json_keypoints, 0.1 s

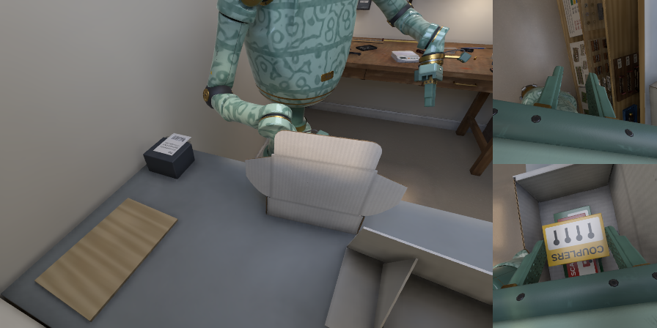R 373 -262 84, 47 36 -81, 60 -80 0, 78. L 376 268 150, 44 -27 -86, 10 -93 35, 32. Base. Camera 671 -684 559, -64 42 -64, 58 82 -4
{"right": {"points": [317.5, -304.9, 181.4, 343.6, -223.1, 84.3, 403.0, -301.3, 84.0]}, "left": {"points": [323.6, 300.7, 252.9, 378.8, 243.6, 159.4, 373.8, 291.9, 141.3]}, "base": [0.0, 0.0, 0.000]}

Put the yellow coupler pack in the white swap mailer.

{"right": {"points": [323.3, -302.6, 158.0, 350.6, -221.8, 61.2, 407.9, -297.1, 60.8]}, "left": {"points": [323.2, 300.6, 253.2, 378.6, 243.3, 159.7, 373.5, 292.1, 141.4]}}
